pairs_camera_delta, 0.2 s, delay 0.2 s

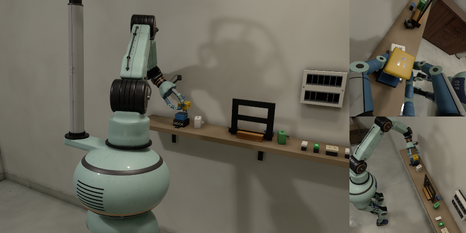R 37 -58 1557, 67 72 -18, -50 25 -83, 40, tips 0 -50 146, 12 12 147, -12 12 147. Base. Camera 533, -1 -95 -30

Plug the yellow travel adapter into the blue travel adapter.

position x=-14 y=+1 z=+11 rotation rx=-1.3 ry=+0.9 rz=+0.6 grip=-14 thumb thumb_x=+0 thumb_y=+30 thumb_z=-6 index index_x=-1 index_y=-16 index_z=-4 middle middle_x=+2 middle_y=-18 middle_z=-5 | base forward=+0 left=+0 turn_left=+0.0
